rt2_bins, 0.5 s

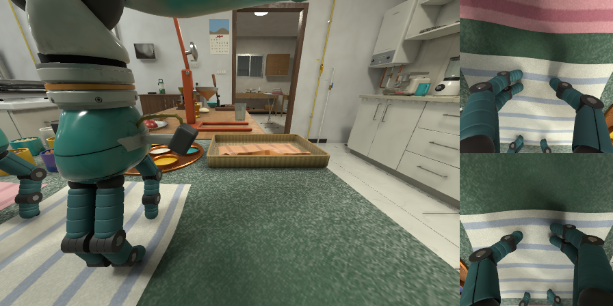R 335 113 19, 1 -1 -100, -100 0 -1, 42, tips 0 -30 145, 12 29 146, -12 29 147. L 338 294 18, 0 -1 -100, 100 0 0, 41, tips 0 30 145, 12 -29 147, -12 -28 146. Base. Head 0 22. Camera 190 0 178, 93 0 -38, 0 -100 0

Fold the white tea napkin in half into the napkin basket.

0 128 128 124 128 128 128 170 128 128 128 128 128 128 128 128 128 128 128 125 128 129 128 171 128 128 128 128 128 128 128 128 128 128 128 128 128 128
